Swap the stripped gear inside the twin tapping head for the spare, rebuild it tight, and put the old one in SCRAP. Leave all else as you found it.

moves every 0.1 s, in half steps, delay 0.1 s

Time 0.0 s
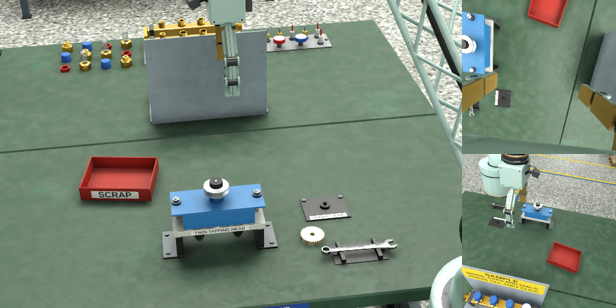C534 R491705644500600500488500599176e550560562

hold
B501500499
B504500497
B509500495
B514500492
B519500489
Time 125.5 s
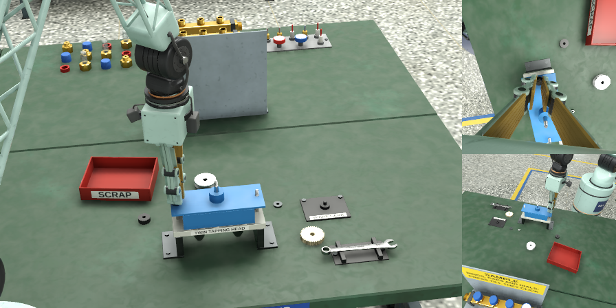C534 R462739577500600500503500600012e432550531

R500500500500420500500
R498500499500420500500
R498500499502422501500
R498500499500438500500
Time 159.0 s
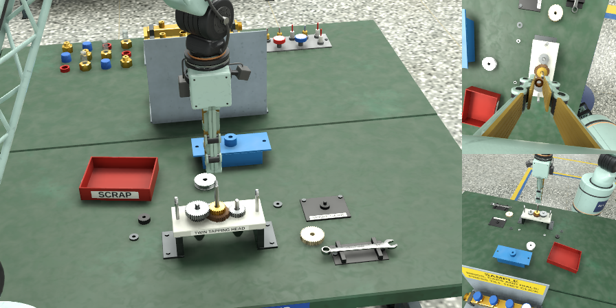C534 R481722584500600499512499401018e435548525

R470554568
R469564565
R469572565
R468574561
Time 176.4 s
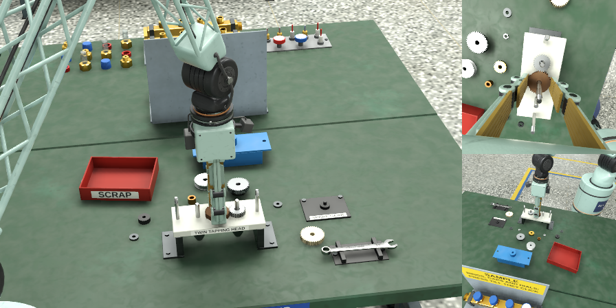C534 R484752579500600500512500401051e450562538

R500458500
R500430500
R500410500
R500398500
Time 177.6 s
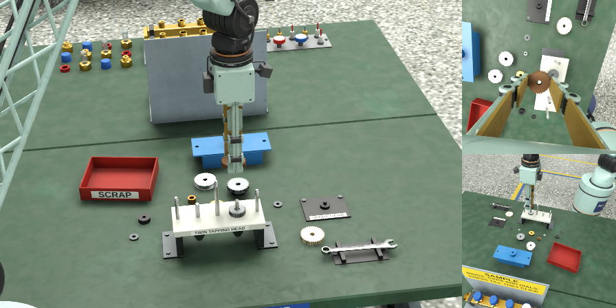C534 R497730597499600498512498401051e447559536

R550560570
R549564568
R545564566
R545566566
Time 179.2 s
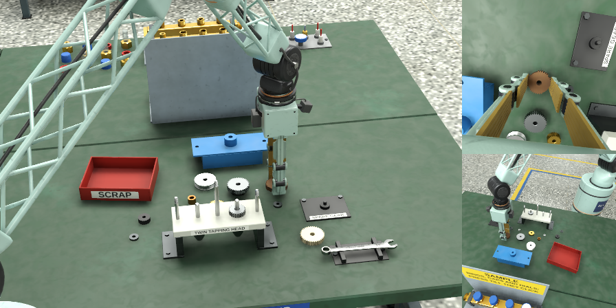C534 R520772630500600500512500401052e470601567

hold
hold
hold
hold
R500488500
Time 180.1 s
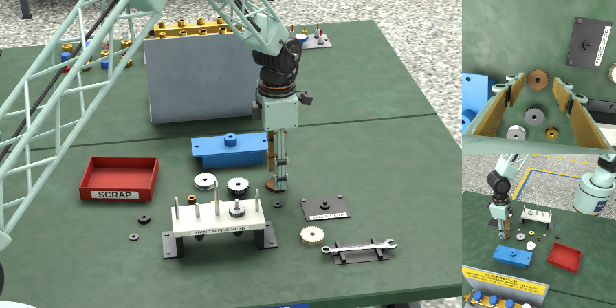C534 R521763627501600500512500401070e468595562

R528474425
R534484410
R536490405
R536496405
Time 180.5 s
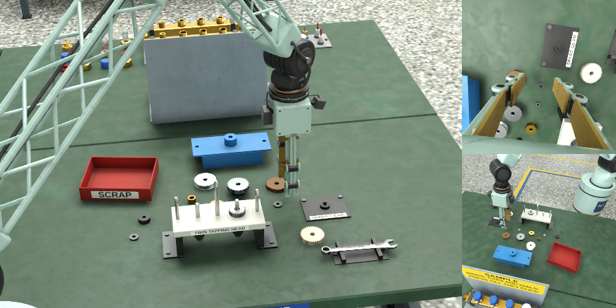C534 R528759609500600501512501401070e473587551

R536500405
R536504405
R535504408
R529504423
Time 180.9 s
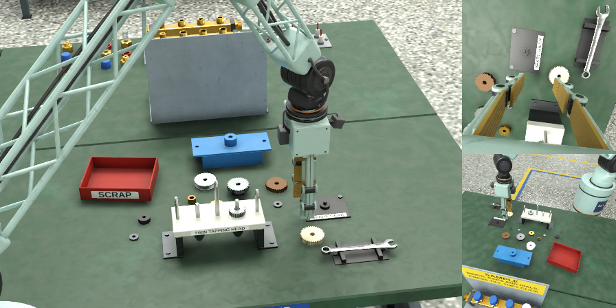C534 R536760589500600501512501401070e479583539

R521504444
R513502466
R503502486
hold
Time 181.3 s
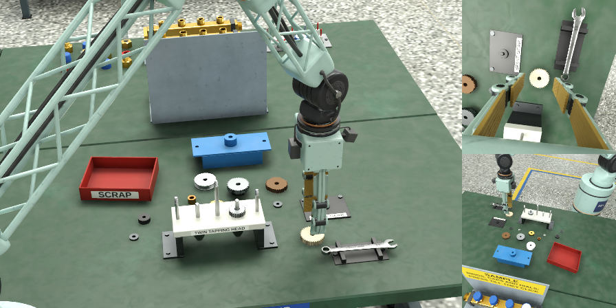C534 R539760580500600501512501401070e482582535

hold
hold
R500502500498488499500
R500504500498476499500
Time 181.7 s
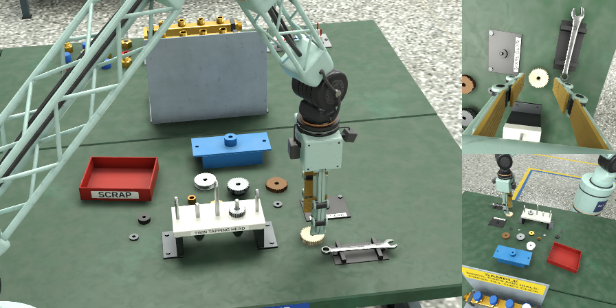C534 R539760580500600500516500401070e482583535

R499504502500470500500
R499506502500470500500
R498508499500470500500
R498510499500470500500
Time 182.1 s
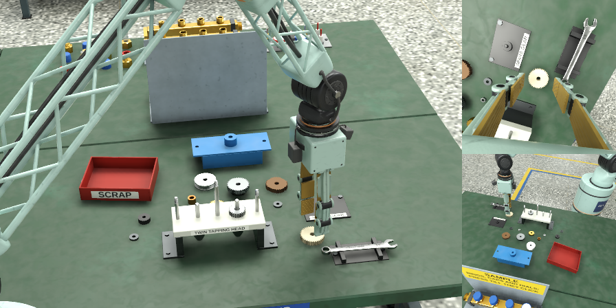C534 R539762580500600500538500407070e482584536

R498510499500470500500
R499514502500474500500
R499528502500484500500
R500540500
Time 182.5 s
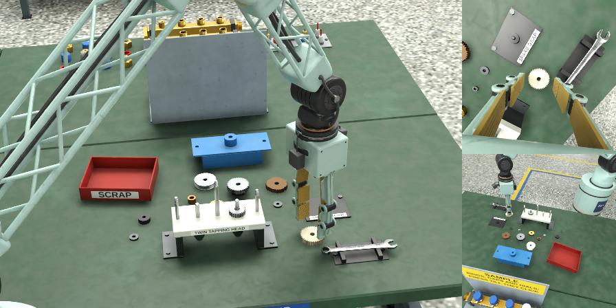C534 R539765580500600500554500416069e484586537

R500538500
R500526500
R500512500
hold
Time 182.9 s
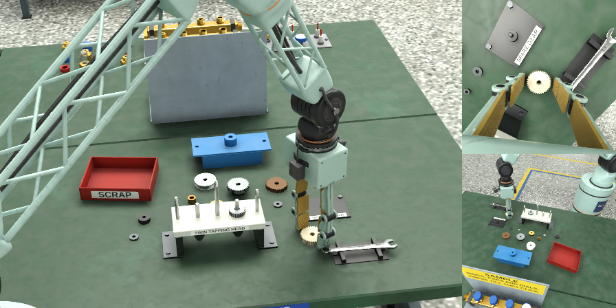C534 R539772580500600500554500416070e486590539

hold
R500500500500500500460
R500500500500500500460
R500500500500500500460
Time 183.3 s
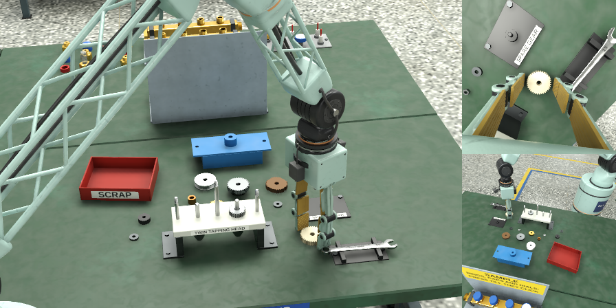C534 R539772580500600500554499416067e486590539

R500500500500500500460
R500500500500500500460
R500500500500500500490
R500498500500500500490
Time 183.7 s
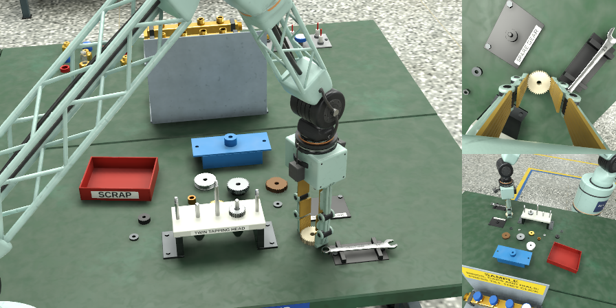C534 R539772580500600500554499416051e486590539

R500486500500500500490
R500470500
R496444500500506500500
R489424500500512500500
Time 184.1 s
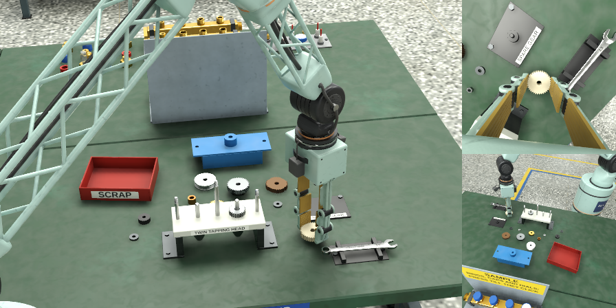C534 R538765580501600500553500415051e483585537

R477412500499514502500
R464412499499514502500
R449418500497516501500
R440424501497516501500
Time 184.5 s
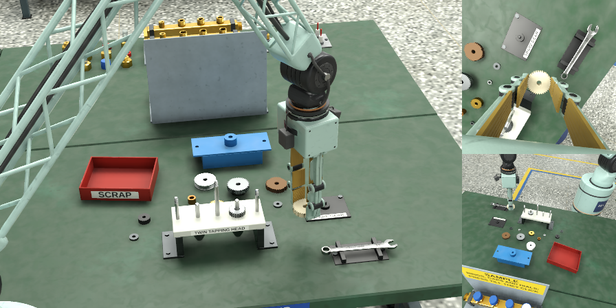C534 R531746580502600501543500410051e471571531

R430432499499514504500
R423440499499514504500
R417448498499514504500
R413454499499514504500
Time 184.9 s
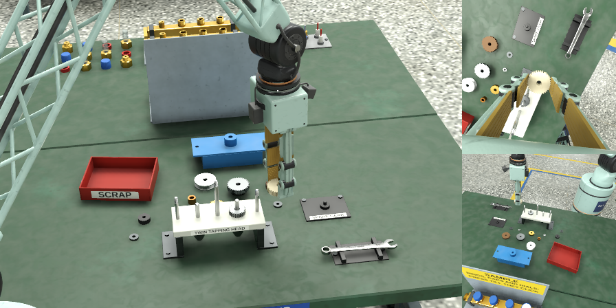C534 R515732580502600500532500405051e456559527

R411460498499516504500
R406466499498516506500
R406476499498514506500
R413484499499514504500
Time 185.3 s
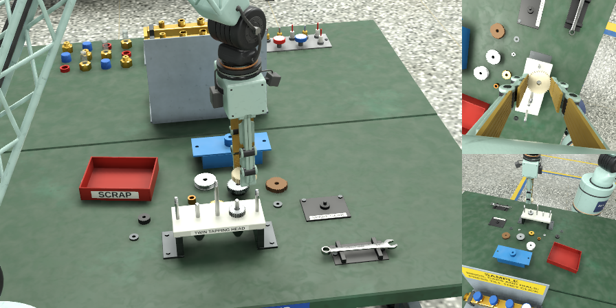C534 R495725580502600500521499402051e442550523

R432494500500514504500
R455502500500514504500
R479506498
R494504500499504504500
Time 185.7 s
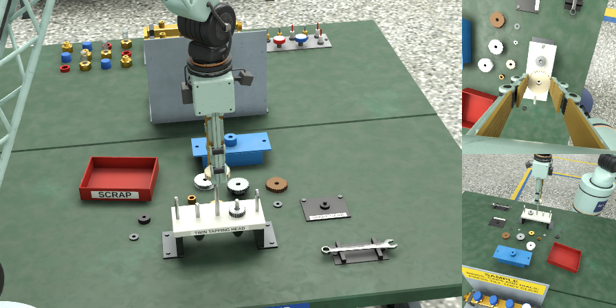C534 R484724580501600500513500401051e437548523

hold
hold
R498508499
R498516499
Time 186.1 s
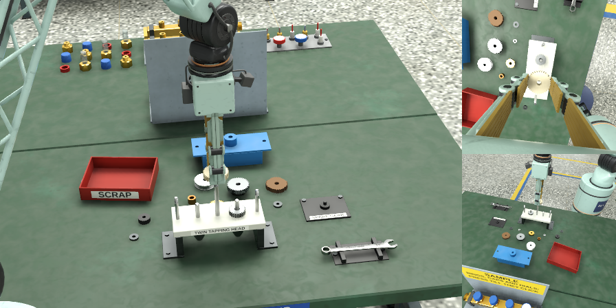C534 R484725580500600499512499401051e438548524

R498518499
R500518500
R500524500
R500536500
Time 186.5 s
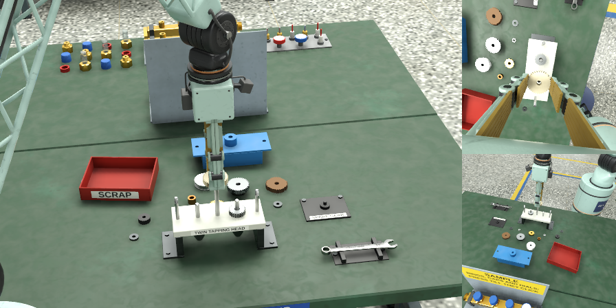C534 R484730579500600499512499401051e440550526

R500550500
R498564499
R500572500
R500566500
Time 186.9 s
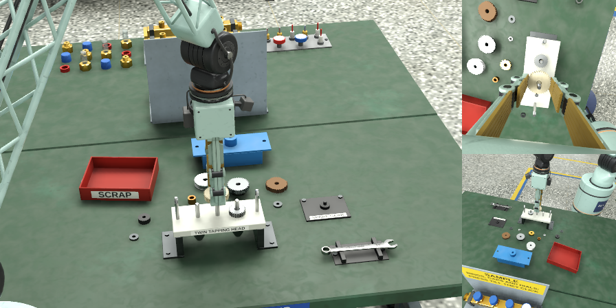C534 R484743579500600499512499401051e446557534

R500552500
R498534499
R498520499
R500512500
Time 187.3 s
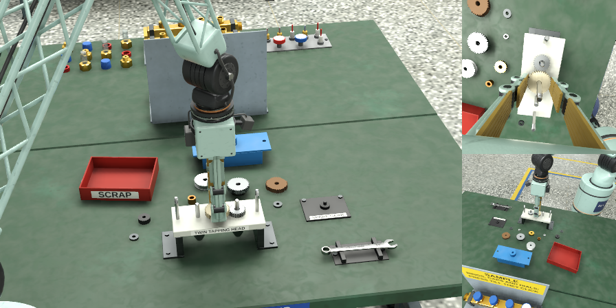C534 R484752579500600499512499401051e450562538

R500506500
hold
hold
R498502499501500498518
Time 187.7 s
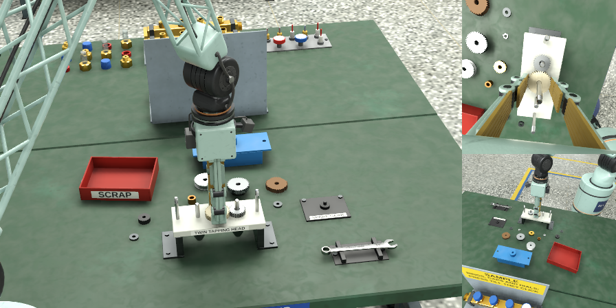C534 R484752580500600499512499401051e450562539

hold
hold
hold
hold
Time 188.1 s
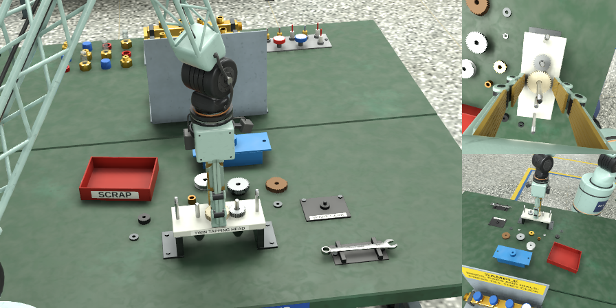C534 R484752579500600500512500401070e450562539

hold
R500490500
R500472500
R500444500
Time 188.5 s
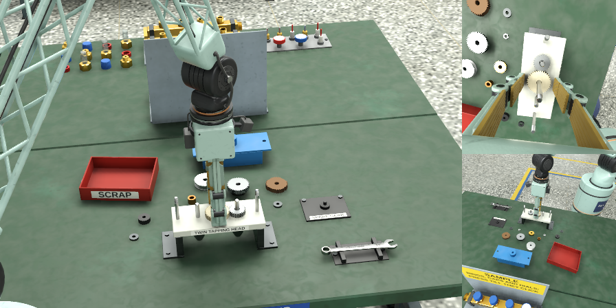C534 R484750579500600500512500401070e449561537

R502420501
R500404500
R500402500
R500416511499500502482
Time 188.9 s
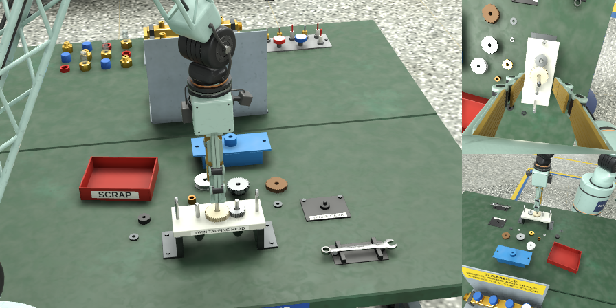C534 R484730579501600500512500401070e439550526

R499440530
R498476555
R495512580
R496546588
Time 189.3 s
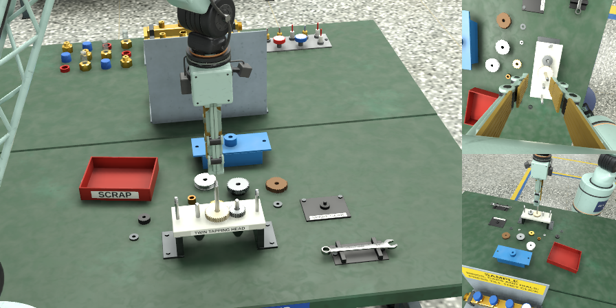C534 R483723590500600500512500401052e436550528

R497570582
R497584570
R498594557
R498600540
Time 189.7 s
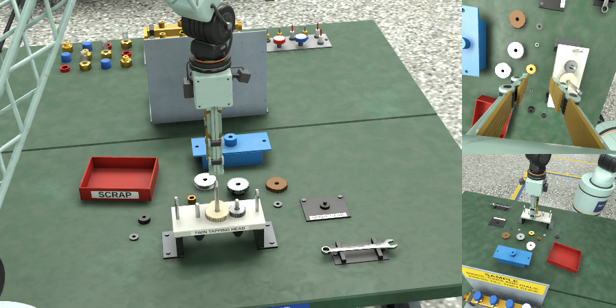C534 R483740605500600498512498401051e442563546

R498602527
R498592516
R499568508
R499540502
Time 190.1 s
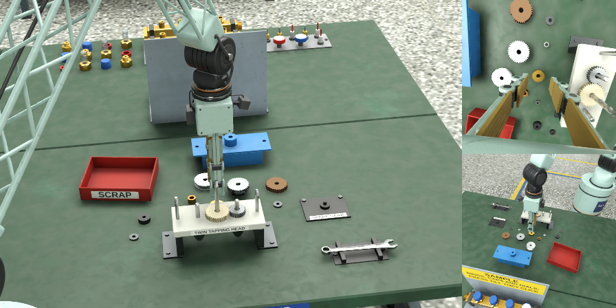C534 R483759610500600499512499401052e448575557

R501518498
hold
R500500500
hold
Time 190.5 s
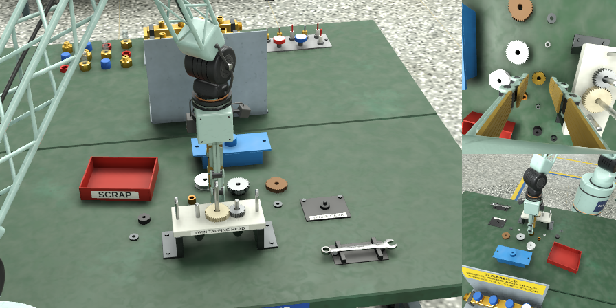C534 R483761610500600500512500401051e449576558

hold
R500516500
R500534500
R500548500
R498548499
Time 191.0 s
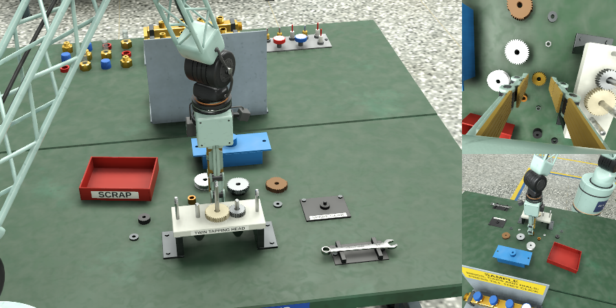C534 R483766610500600500512500401051e451580561

R500530500
R500510500
hold
hold
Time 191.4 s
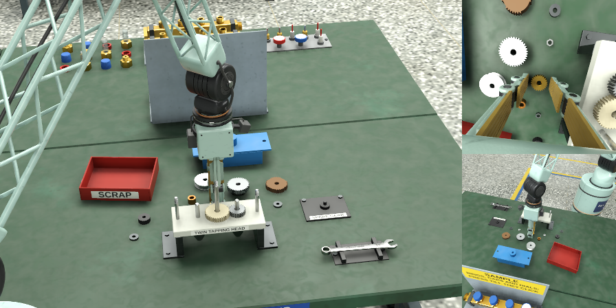C534 R482771609500600500512500401052e452583563

R500500500500500500460
R500500500500500500460
R500500500500500500460
R500500500500500500460
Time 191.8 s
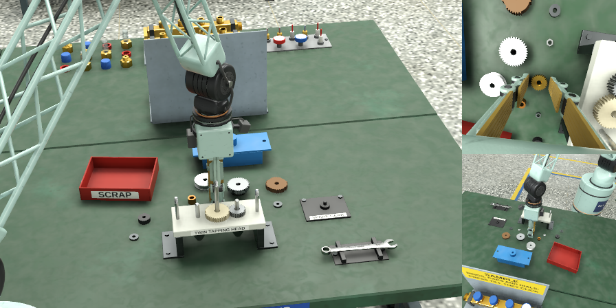C534 R482772610500600500512500401037e452583563

R500500500500500500490
R500500500500500500490
R500498500500500500490
R500488500
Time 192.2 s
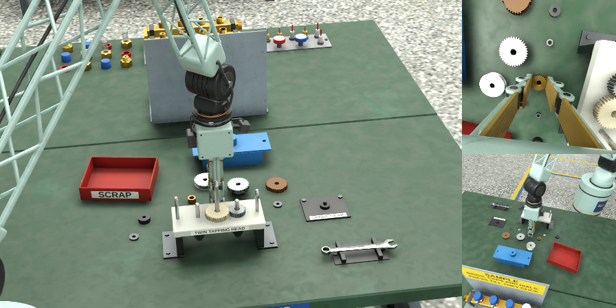C534 R482772609500600500512500401034e452583563

R500472500
R501444498
R500418496
R501400487
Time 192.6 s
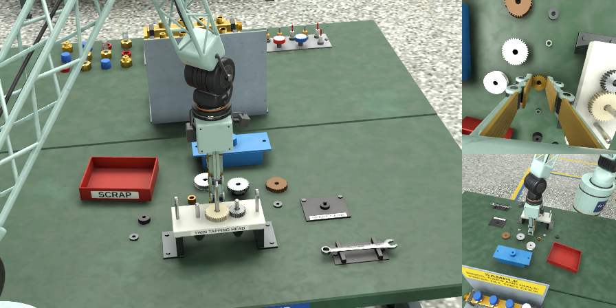C534 R483763609500600500512500401034e448575557

R501396481
R502398471
R502400460
R502410445
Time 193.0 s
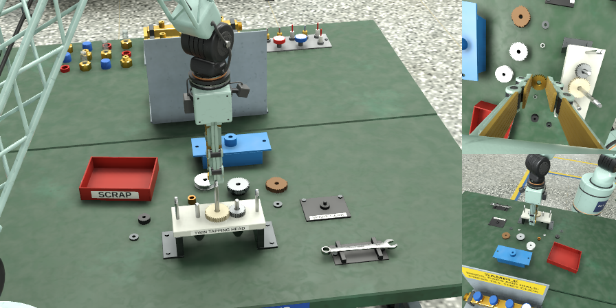C534 R483740604501600501512501401034e441560542

R503420430
R505438419
R506458412
R504486427
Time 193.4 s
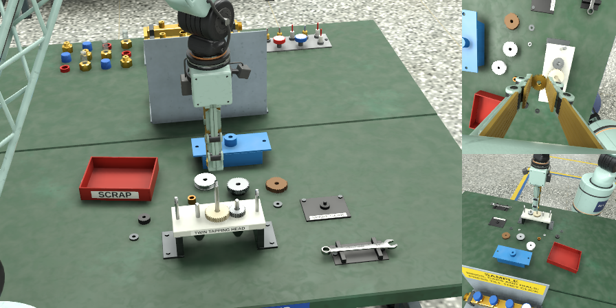C534 R483725589500600502512502401034e437549525

R503504448
R501510475
hold
hold
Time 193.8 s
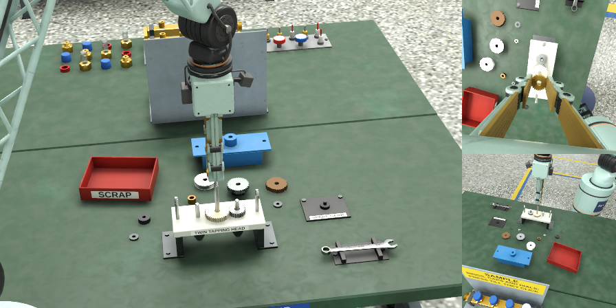C534 R484724579500600500512500401034e437548523

R502500501498500499500
hold
hold
R498508499
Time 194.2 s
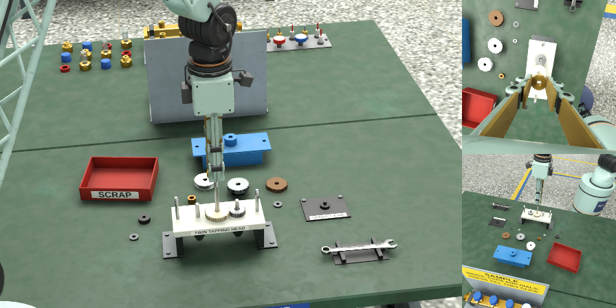C534 R484724580500600499512499401034e437548523

R498516499
R500518500
R500516500
R500522500
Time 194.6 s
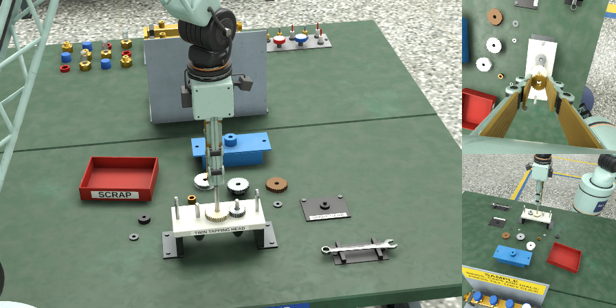C534 R484728579500600499512499401034e439549525

R500532500
R500544500
R500554500
R498562499
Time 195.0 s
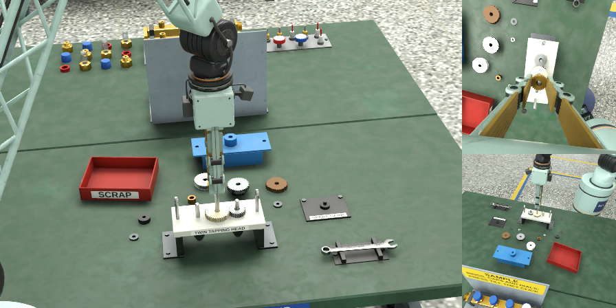C534 R484736579500600499512499401034e443554530

R498560499
R500546500
R500530500
R500516500
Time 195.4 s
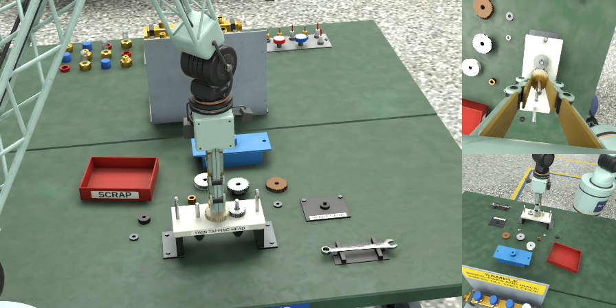C534 R484747579500600499512499401034e448560536

R498508499
R498504499
hold
hold
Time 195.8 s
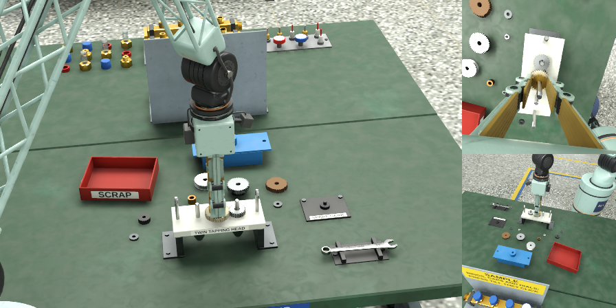C534 R484749579500600499512499401034e448560537

R500502500500498500517
hold
hold
hold
hold
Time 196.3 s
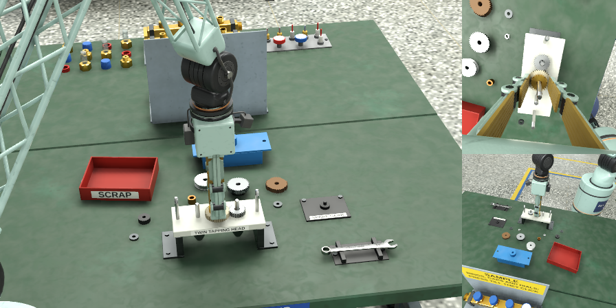C534 R484749579500600499513499401051e449561537

hold
R500490500
R500476500
R500454500
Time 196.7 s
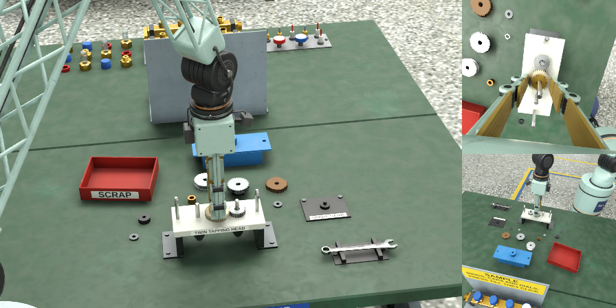C534 R484747579500600500513500401051e447559536

R500430500
R500416500
R500410500
R503422510499500502518
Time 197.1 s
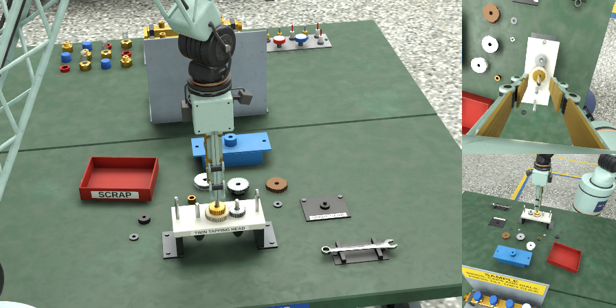C534 R484730579501600500513500401051e439550526

R506442524
R514474548
R519504574
R522532588
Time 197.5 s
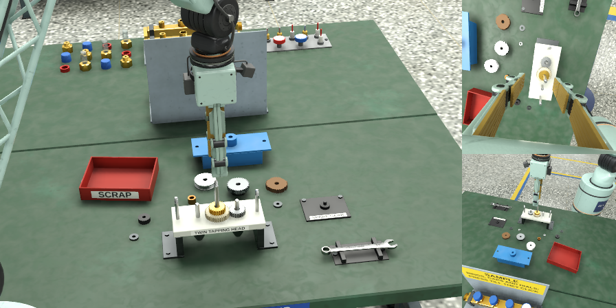C534 R486722589500600500513500401069e438550527

R523548592
R520556587503500499500
R521562585
R521568579
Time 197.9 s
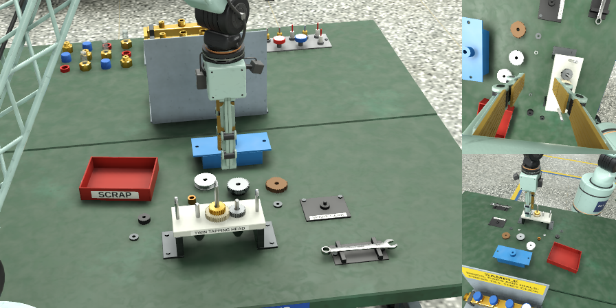C534 R491734608499600498513498401069e445563544

R520572576
R516578570
R514582559
R512574543
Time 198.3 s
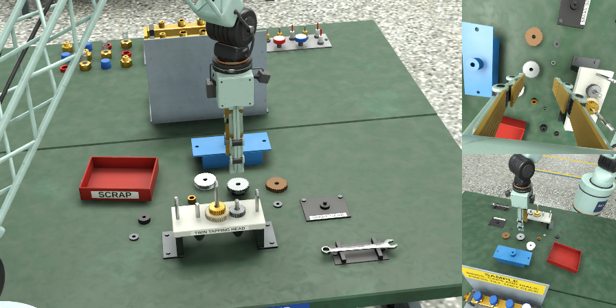C534 R495750623499600498513498401069e451578558

R507558526
R502536511
R501518503
hold
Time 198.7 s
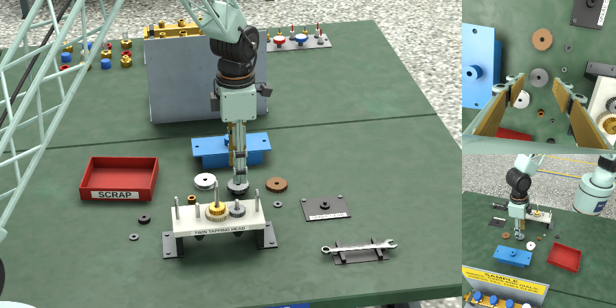C534 R496758626500600499513499401069e453584563

hold
hold
R499518502
R499538502
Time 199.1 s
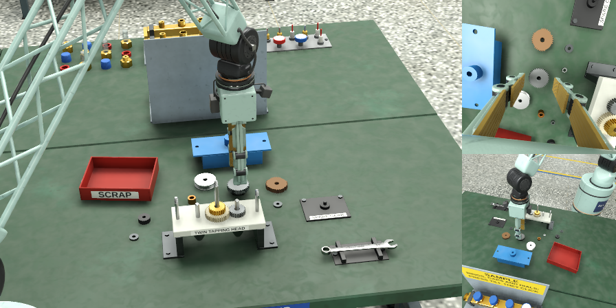C534 R496759626500600500513500401069e454584563

R499550502
R498546499
R500528500
hold
